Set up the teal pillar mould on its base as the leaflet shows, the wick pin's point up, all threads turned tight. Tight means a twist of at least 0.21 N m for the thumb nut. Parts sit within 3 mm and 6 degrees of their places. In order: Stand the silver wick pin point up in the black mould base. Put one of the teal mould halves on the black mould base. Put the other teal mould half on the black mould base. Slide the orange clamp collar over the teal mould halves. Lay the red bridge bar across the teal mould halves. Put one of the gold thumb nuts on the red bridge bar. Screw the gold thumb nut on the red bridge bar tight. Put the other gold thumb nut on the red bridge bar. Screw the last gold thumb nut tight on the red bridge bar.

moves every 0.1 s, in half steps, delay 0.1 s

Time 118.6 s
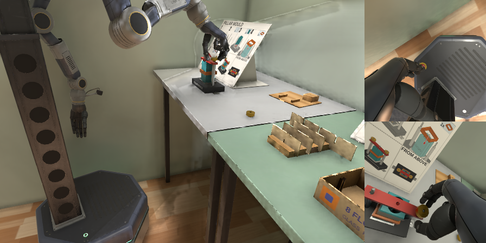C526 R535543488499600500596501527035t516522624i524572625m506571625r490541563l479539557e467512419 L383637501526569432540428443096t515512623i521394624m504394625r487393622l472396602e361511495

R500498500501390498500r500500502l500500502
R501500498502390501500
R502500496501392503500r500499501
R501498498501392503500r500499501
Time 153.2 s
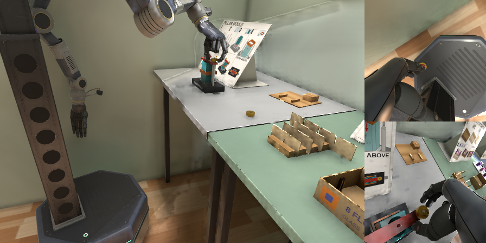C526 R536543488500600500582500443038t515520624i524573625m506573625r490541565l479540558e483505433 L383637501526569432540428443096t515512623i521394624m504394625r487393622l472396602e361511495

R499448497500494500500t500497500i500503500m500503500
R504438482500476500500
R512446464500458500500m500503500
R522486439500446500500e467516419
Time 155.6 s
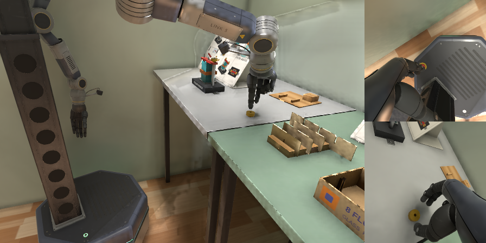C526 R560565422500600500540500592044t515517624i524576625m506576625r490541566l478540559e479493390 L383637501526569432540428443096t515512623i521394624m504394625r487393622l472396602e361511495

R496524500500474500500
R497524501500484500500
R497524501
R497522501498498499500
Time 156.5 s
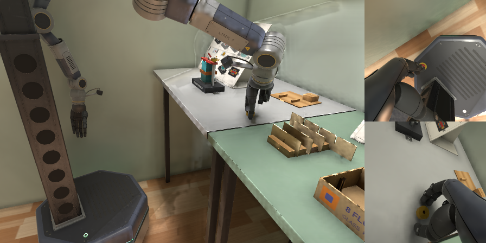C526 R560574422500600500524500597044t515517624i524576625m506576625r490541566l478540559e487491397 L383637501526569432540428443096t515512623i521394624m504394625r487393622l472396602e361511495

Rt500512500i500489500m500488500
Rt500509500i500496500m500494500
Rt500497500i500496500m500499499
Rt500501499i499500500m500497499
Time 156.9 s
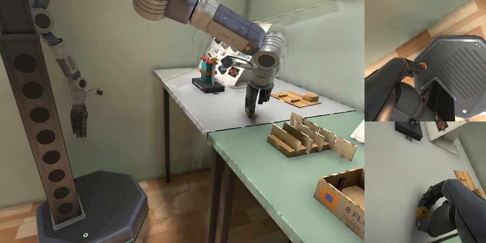C526 R560574422500600500524500597022t515528624i524565625m507566626r490541566l478540559e487491397 L383637501526569432540428443096t515512623i521394624m504394625r487393622l472396602e361511495

Rt501505498i499498499m500495498r500500498l501500499
Rt501512497i499497499m500494498r500500497l501500497
Ri500496499
Rr500500497l501500497
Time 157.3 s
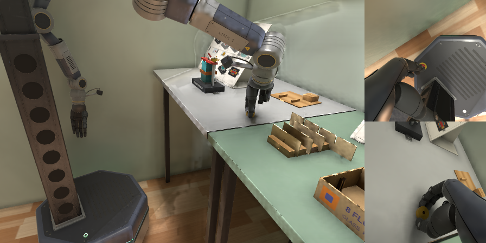C526 R560574422500600500524501597021t515528624i523564625m507565625r490541565l479540558e487491397 L383637501526569432540428443096t515512623i521394624m504394625r487393622l472396602e361511495

Rm499494498r500500497
Rl500500498
Rt500506499i499498500m500496499r500500497l500500498
Rl500500498
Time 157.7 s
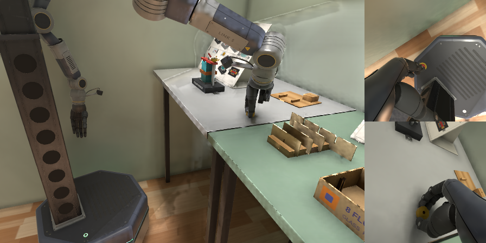C526 R560574422500600500524500597021t515529624i524564625m506565625r490540561l479540555e487491397 L383637501526569432540428443096t515512623i521394624m504394625r487393622l472396602e361511495

Rr500501497l500501498
R497496501l500501498
hold
Rr500501498l500501499
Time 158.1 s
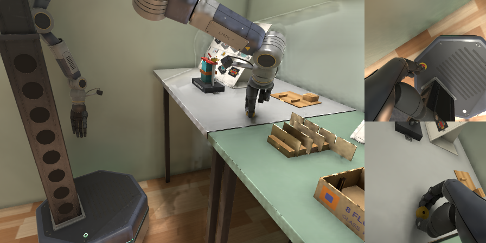C526 R560573422500600500524500597021t515528624i523564625m507565626r490541558l478540553e487491397 L383637501526569432540428443096t515512623i521394624m504394625r487393622l472396602e361511495

hold
hold
R497472501500498500500i500498499r500501500
R496446503500494500500t500505499e488488470
R495428520501484498500m499496499r500500501l501500501e496482470
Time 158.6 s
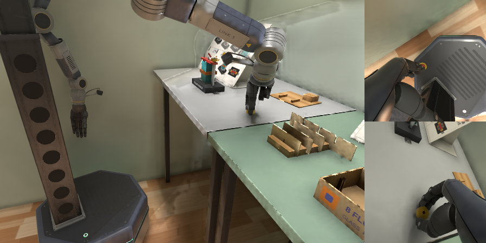C526 R560570422500600499523501597021t515528624i523564625m507565626r490542557l478541552e487491396 L383637501526569432540428443096t515512623i521394624m504394625r487393622l472396602e361511495

R493424543500474500500t500504499i500499500
R491438571500464500500m500497499r500500501
R490456597502460501500l500499501
R490466608502458501500
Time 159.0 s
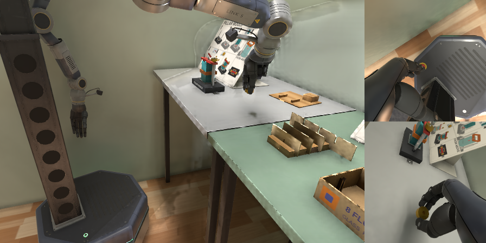C526 R558556434501600500501500600022t515528624i524564625m506565626r490542558l479541552e488487393 L383637501526569432540428443096t515512623i521394624m504394625r487393622l472396602e360511495

R490468606500458500500t500505499r500500501e550476550
R489466605500458500500e551472557
R487466604500458500500e549472565
R487466604500458500500
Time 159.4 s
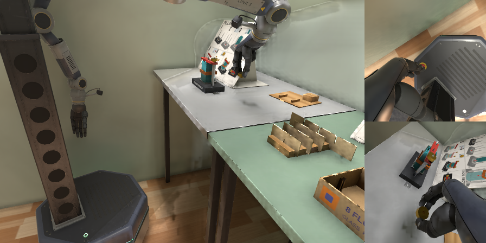C526 R556549458500600500469500595022t515528624i524564625m507565626r490542559l478540553e498483404 L383637501526569432540428443096t515512623i521394624m504394625r487393622l472396602e361511495

R489466605500458500500t500506499i500497500m499496499
R484466605500458500500
R477466602500458500500i499497499m500495498r499500499
R463464598500456500500
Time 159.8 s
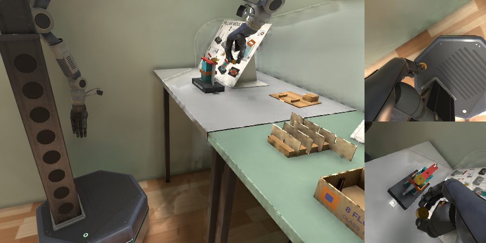C526 R554542481500600500440500580021t515528624i524563626m506565626r490542559l478540553e508476423 L383637501526569432540428443096t515512623i521394624m504394625r487393622l472396602e361511495

R451464592500456500500t500505499i499499499m500496499
R437466583500456500500r500500501e501478560
R425470575500456500500i500499500e500484548
R421472569502458501500l501500501
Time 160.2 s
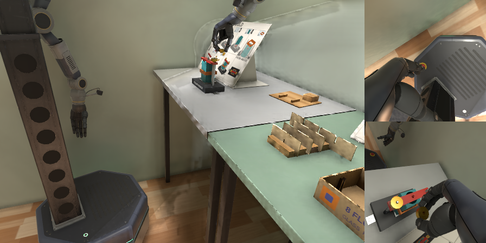C526 R542534501500600500416500555021t515528624i523564625m506564626r490542559l478540553e510471440 L383637501526569432540428443096t515512623i521394624m504394625r487393622l472396602e360511495

R422478563502460501500
R442504544500468500500
R467528524500476500500
R485524508
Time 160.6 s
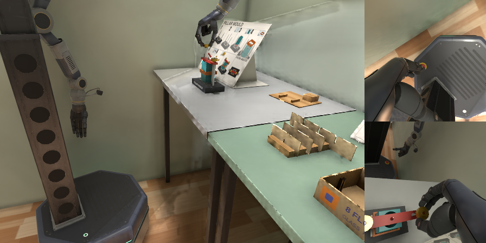C526 R528533513500600500405500530021t515528624i523564625m506564626r490542559l479540554e508470450 L383637501526569432540428443096t515512623i521394624m504394625r487393622l472396602e360511495

R496506500500496500500
R499498497t500507498i500498499m500496498l500500499
Rr500500499
R496500498
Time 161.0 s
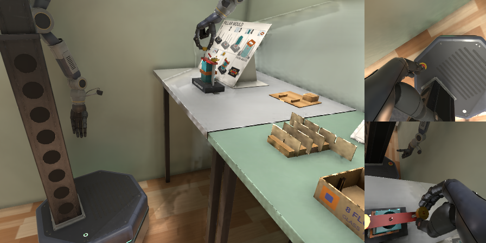C526 R527535513500600500403500526021t515528624i524563625m506564626r490542559l479540554e507470453 L383637501526569432540428443096t515512623i521394624m504394625r487393622l472396602e360511495

R497506496t500506499
R499512493t500505500
R498512495
R499510497t501505499r500500501l500500501
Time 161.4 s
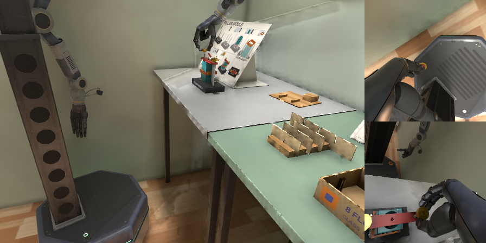C526 R527538513500600500403500526021t515528625i524563625m506564626r490542559l478540553e507471453 L383637501526569432540428443096t515512623i521394624m504394625r487393622l472396602e360511495

R498508499
R496508498
R496508498
R498510499
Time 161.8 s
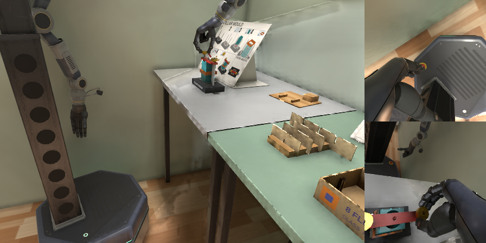C526 R527540513500600500403500526021t515527625i524563625m506564626r490542560l478540554e506472454 L383637501526569432540428443096t515512623i521394624m504394625r487393622l472396602e360511495

R498512499
R498510499
R498504499
hold
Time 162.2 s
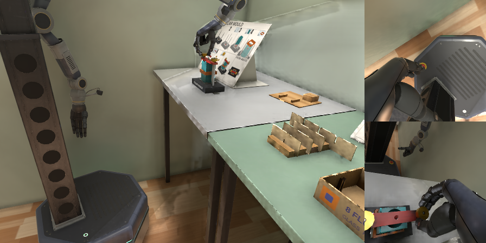C526 R528542513500600500403500526021t515527624i524563625m506564625r490542560l478540554e505473455 L383637501526569432540428443096t515512623i521394624m504394625r487393622l472396602e360511495

R496500498t500507498
Rt499506499m500497499
Ri500499500
R498500499500506500500t500508498i499498500m500496499
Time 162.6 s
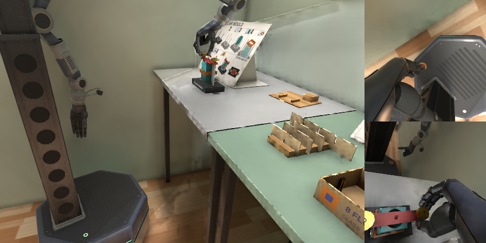C526 R527542512500600500403500526021t515527624i524563625m506564625r490542560l478540554e505473455 L383637501526569432540428443096t515512623i521394624m504394625r487393622l472396602e360511495

R498500499500532500500t501515496i499495499m500493498
R496502498500560500500t501518495i499493498m499491497r500500498l501501499e509530414
R497502496500586500500t501517495r500501497l501501498
R497502496500602500500t502515496i499495498
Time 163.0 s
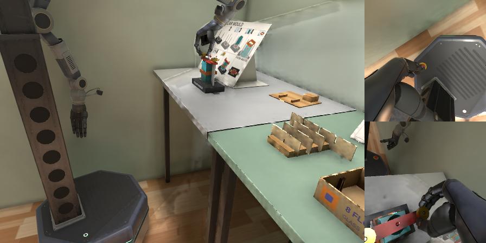C526 R527542512500600499417501555019t514529624i524562625m506564626r490542559l478541553e507476445 L383637501526569432540428443096t515512623i521394624m504394625r487393622l472396602e360511495

R499502497501606498500t502513497i499496499m500492497r500501498l500501498e469552386
R499502497501604498500t503512497
R496502498502598501500e450554432
R497502496502592501500t502510498m500492498
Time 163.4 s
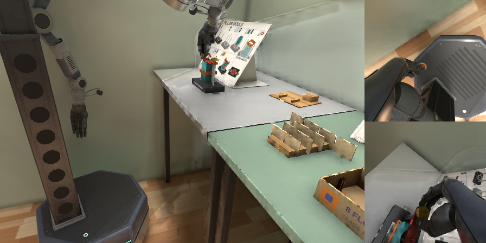C526 R527542513500600499480501598019t514529624i523563625m506565626r490543556l478542551e501487422 L383637501526569432540428443096t515512623i521394624m504394625r487393622l472396602e360511495

R499500497500590500500t502509498m500493498
R496502498500588500500t502508498i499496499
R496502498501588498500t502507498i500497499
R498500499498594499500t502505499m499494498
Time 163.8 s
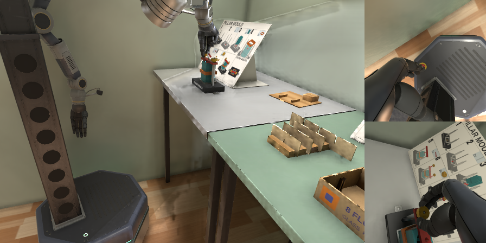C526 R527542513499600500545500589020t514530624i523563625m507565626r490543556l478542551e491497416 L383637501526569432540428443096t515512623i521394624m504394625r487393622l472396602e360511495

R498500499498602499500t502504499r500499501l500499501
R498500499498608499500t502506499m500493498
R496500498498610499500t502507498i499496499e496506580
R496502498499610497500t502508498m500493497
